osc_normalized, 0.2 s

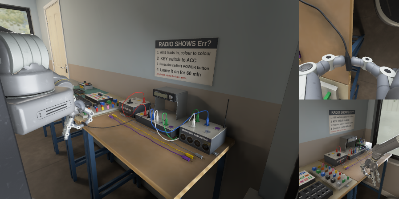R 457 169 874, 28 -16 -95, -83 46 -32, 9, tips 0 -20 158, 30 121 159, 0 13 159, -30 120 161. Base. Camera -263 -508 1323, 90 32 -29, 34 -94 1

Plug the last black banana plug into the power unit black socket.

[-0.073, -0.066, 0.027, 0.027, 0.152, -0.326, 1.00, 0.000, 0.012, -0.004, 0.000, -0.026, 0.016, 0.000, 0.000, 0.000, 0.000, -0.038, 0.030, 0.000, 0.000, 0.000]
